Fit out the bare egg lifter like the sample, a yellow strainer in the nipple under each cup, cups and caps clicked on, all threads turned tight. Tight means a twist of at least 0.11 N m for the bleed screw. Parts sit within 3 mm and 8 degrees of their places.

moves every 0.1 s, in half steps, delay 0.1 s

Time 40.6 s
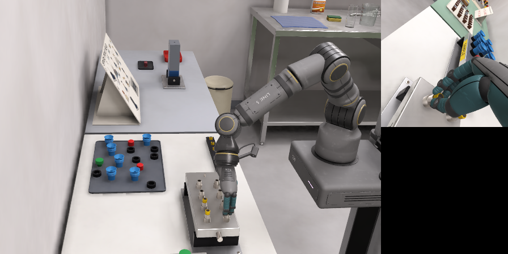C527 R535681482500600500495500400003t513530604i520545605m505546604e597594529

R499502502t500499500i500501500m500501500
Rt500499500i500502500m500502500
R499500502t500498500i500503500m500503500
R499498502t500498500i500503500m500503501
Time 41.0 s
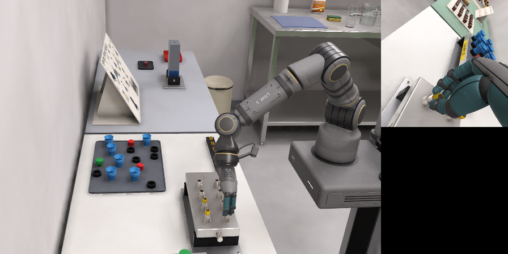C527 R535681482500600500495500400006t513527605i520546605m505547604e597594529

R499496502t500494500i500509500m500508501
R499490502t500496500m500508501
R499474508500502500500m500505500
R500458519500506500500
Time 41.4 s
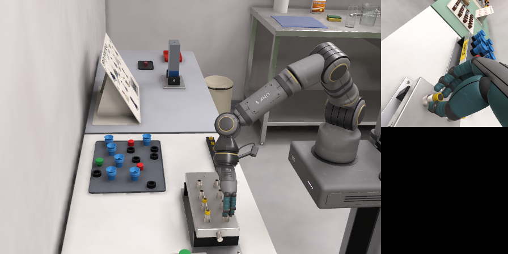C527 R535680482500600501495501400018t513523605i520553605m505554605e597593529

R501454557500512500500m500501500
R499460596498518499500t500499500
R499474630500524500500
R499482642500526500500i500501500
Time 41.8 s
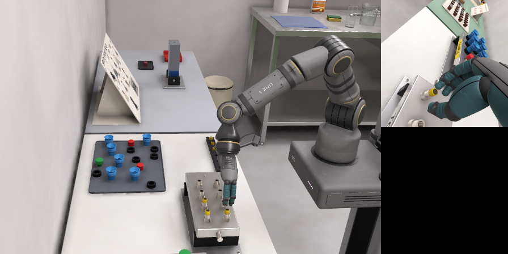C527 R535674489500600500490500401021t513522605i520556605m505556605e600589534

R500490645500528500500
R498494644500526500500
R498498644501528498500
R498502644501526498500
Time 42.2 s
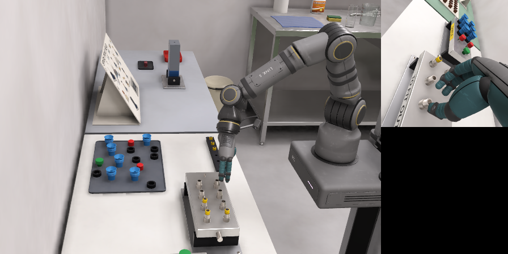C527 R535672512500600500475500403022t513522605i520557605m505556605e604583544

R500504645501526498500
R500508645500526500500
R500510645502528501500
R498512644502528501500
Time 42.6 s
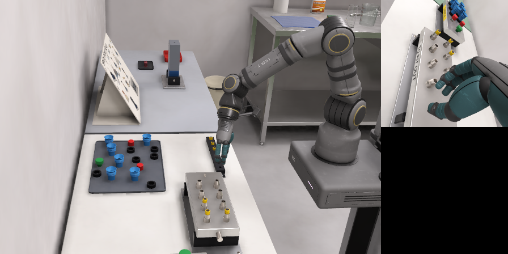C527 R535672536500600500461500408022t513522605i520557605m505556605e605580551

R498516644503528499500
R499520642501526498500
R499524642500526500500
R499528642500526500500
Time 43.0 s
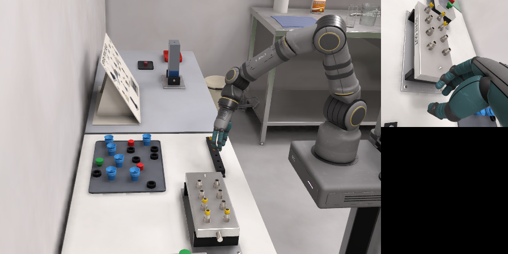C527 R534674560500600500447500415022t513522605i520557605m505556605e602581555

R497536640500528500500
R498544638500528500500
R498554632502528501500
R498564623502526501500
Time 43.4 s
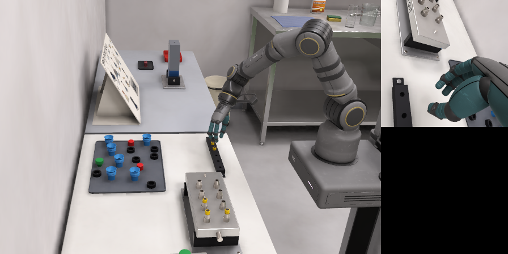C527 R534680583500600499434500425022t513522605i520557605m505556605e592586559

R500568599502522501500
R501564570500516500500
R502544539
R501522517
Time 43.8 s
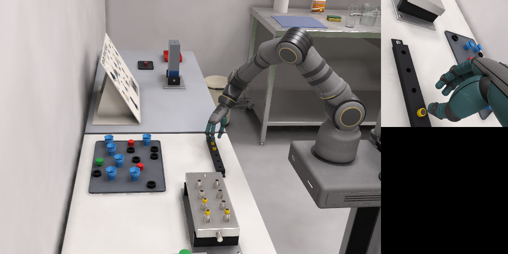C527 R534690600500600500425500434022t513522605i520557605m505556605e582595567

hold
hold
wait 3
R499500497
hold
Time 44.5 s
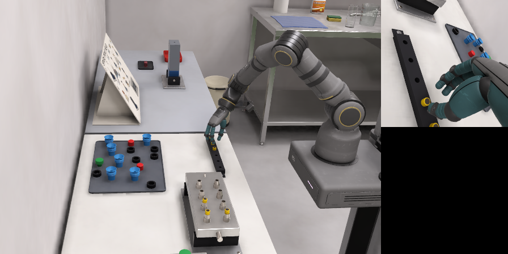C527 R534693602500600500424500435022t513522605i520557605m505556605e580597568

hold
hold
hold
R500512500e491510495
R500526500
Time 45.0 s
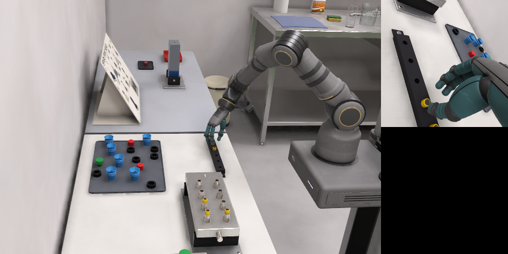C527 R534693602500600500424500435022t513522605i520557605m505556605e580597568

R499534502
R501536503t500504500i500498500m500498500
R501528503t500506500i500496500m500496500
R500522500
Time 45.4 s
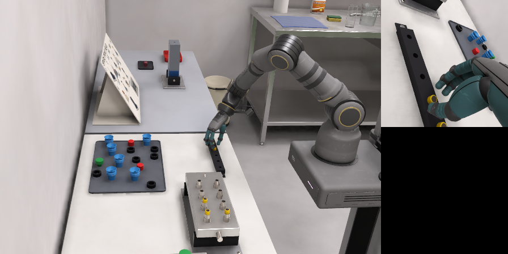C527 R534699602500600500424500435020t513523605i520556605m505556605e577600569

Rt500506500i500496500m500496500
Rt500505500i500496500m500496500
Rt500505499i500496500m500496500
Rt500505499i500495500m500496500
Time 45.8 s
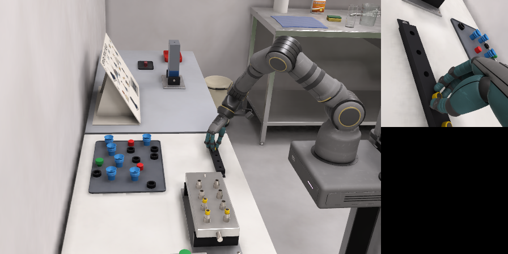C527 R534701602500600500424500435009t513530605i520551605m505551605e576601569

Rt500500499i500495500m501500500
Rt500502499i499499499m500499499
Rt500508498i499498499m500497499
Rt501512496m500496498
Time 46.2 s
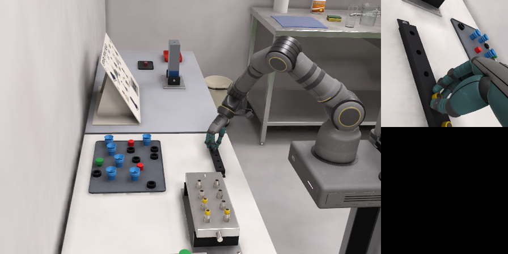C527 R534701602500600500424500435007t513530604i520548605m505550605e576601569

R500494500t501510497i499497499
R500484500i499496498m500495498
R499468497i499495498
R498448493500496500500
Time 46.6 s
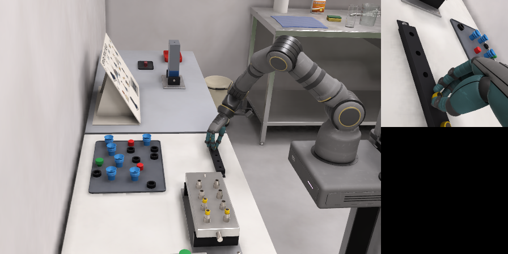C527 R534699602500600500424500435005t513532604i520549605m505550605e577601569

R495430475500490500500
R491412449500484500500
R486408418500478500500
R484414392500474500500
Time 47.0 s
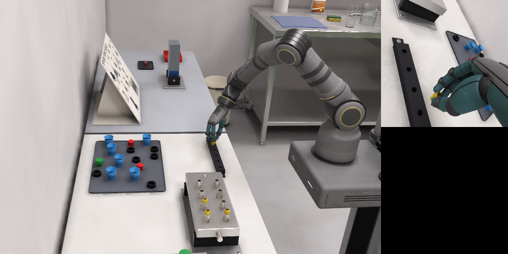C527 R533688597500600500428500431005t513532604i520549605m505550605e582595566

R481428376501472498500
R481442368501474498500t501510496m499494497
R478454365500474500500t502512496i499494498m499493497
R479464361498474499500t501508498i499496499m500495498
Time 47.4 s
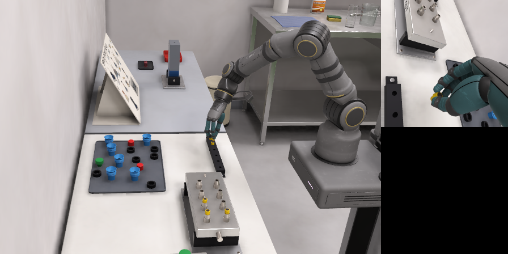C527 R530676577500600501439501421005t513532604i520549605m505550605e592586558

R478472359498472499500
R477478356498472499500t501508497
R477482356498472499500
R477486356500472500500
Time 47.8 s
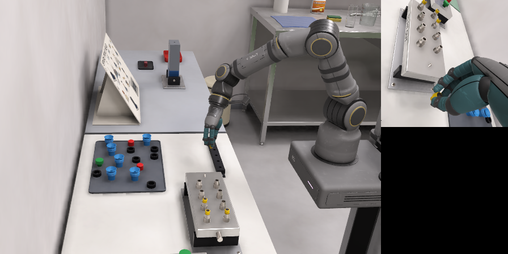C527 R527671554500600501452501412005t513532604i520549605m506549605e597584553

R479492357500474500500
R479498357500474500500
R479504357497474501500
R477510356497472501500
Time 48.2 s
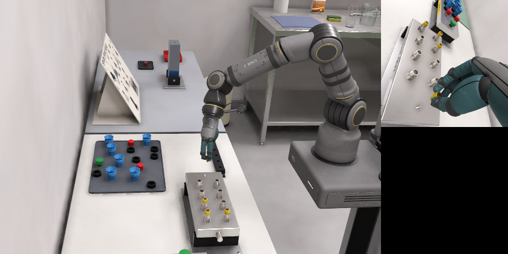C527 R523670530501600501466501406005t513532604i520549605m506549605e597585546

R479514369497476501500
R482520391498480499500t501510497m499495498
R488520425t501511496i499495498m499494497
R494514460500492500500t501512496i499494498
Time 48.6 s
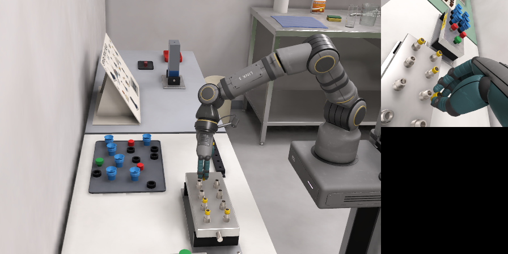C527 R520673510501600500479501402005t513532604i520549605m505549605e593591539

Rt501508498i499496499m500495498
hold
hold
Rm500496498
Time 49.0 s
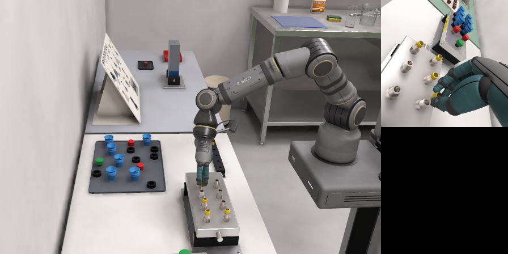C527 R519674506500600501481501402005t513532605i520549605m505549605e591593537

hold
hold
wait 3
R501506504
R500514506
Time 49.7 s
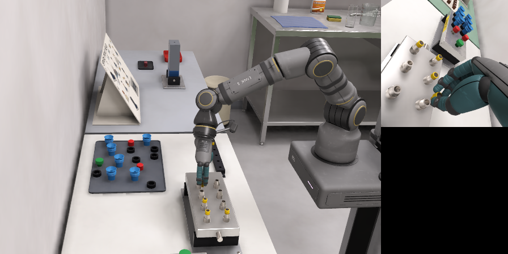C527 R519674506500600501481501402005t513532605i520549605m505549605e591593537

R500520506
R499518504
R499518502
R499516502
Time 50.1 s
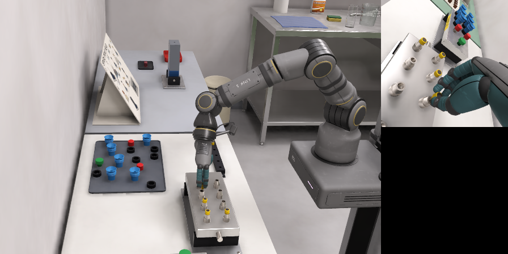C527 R519677507500600501481501402005t513532605i520549605m505549605e590594537

R499512502t500509497
hold
Rt500510496i499495498
Rt500511496i499494498m500495498
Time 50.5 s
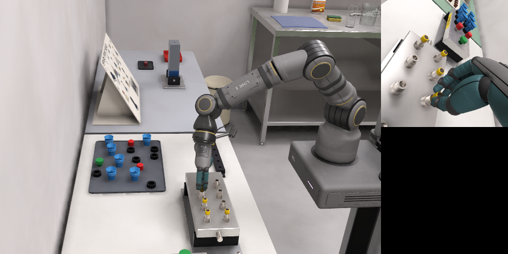C527 R519678507500600500481500402005t513532604i520549605m505549605e590594536

Rt500512496m500494498
hold
R501506503t501512496
R501508504m500493497
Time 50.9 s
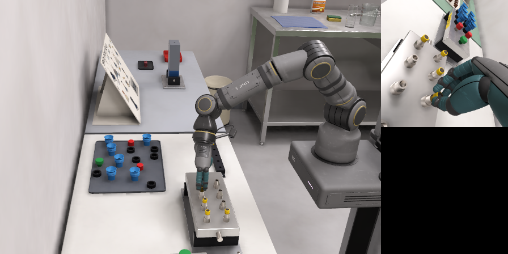C527 R519678507500600500481500402004t513532604i521549605m505550605e590595536

R501512504
R499516504
R501520503
R501522503
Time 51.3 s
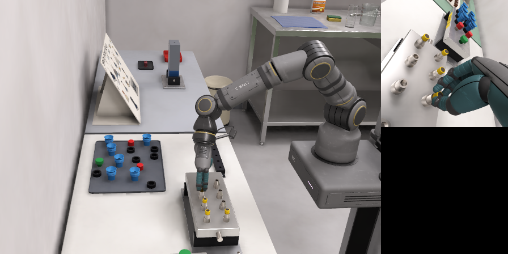C527 R519679507500600500481500402004t513533604i521548605m506550605e589595536

R501522503
hold
hold
hold
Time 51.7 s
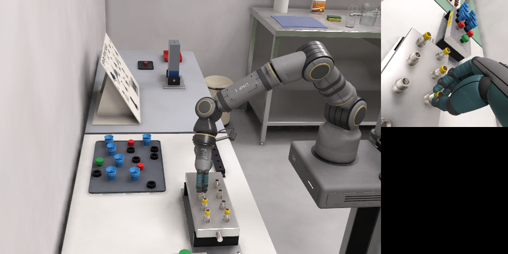C527 R519681507500600500481500402004t513532604i521548605m506550604e589595536

R499510502t501506498i499497499m500497499
R499506502t500501500i500499500m500499500
R499504502t500499500i500501500m500501500
R499502502t500499500i500502500m500502501
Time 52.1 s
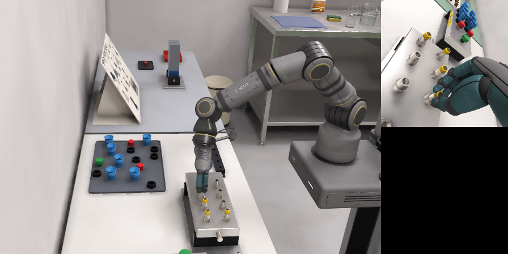C527 R519681507500600500481500402005t513531605i521548605m506550604e589595536

R501500503t500498500i500503500m500503501
R501498503500500500500t500497500i500503500m500504501
R501496503t500493500i500506500m500508501
R499492502i499505500m500509502
R500476506500502500500i499503500
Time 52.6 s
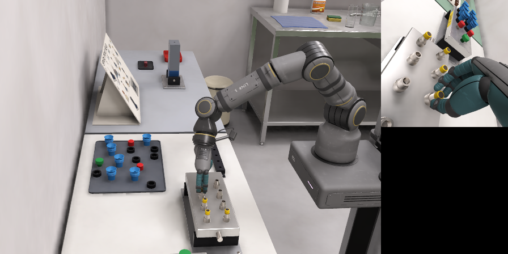C527 R519681507500600500481500402013t513528605i521552605m505554604e589595536

R501458517500506500500t500497500i499502500m500502501
R506452554500514500500i500501500m500498500e526468517
R512458594500520500500m500497500
R517472625500524500500
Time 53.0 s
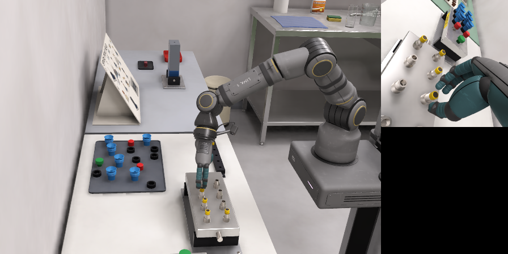C527 R520675510500600500478500402022t513523605i520556605m505559606e592592538

R519482638500526500500
R518490642500528500500
R518496642500528500500
R518500642501526498500
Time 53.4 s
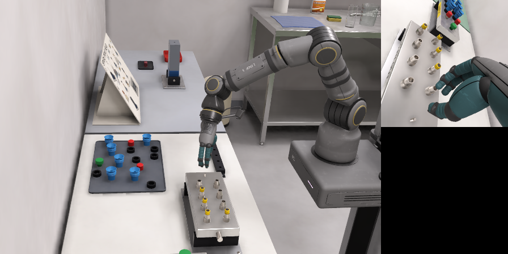C527 R522672531500600500464500407022t513522605i520557605m505557606e596586545

R518504642501526498500
R518508642501526498500
R518512642500528500500
R518514642500528500500
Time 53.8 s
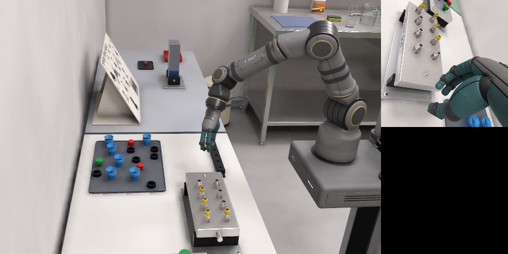C527 R525672554500600500451500413022t513522605i520557605m505557606e596584551

R518518640500528500500
R519524638501526498500
R517528638500526500500
R518536636502526501500
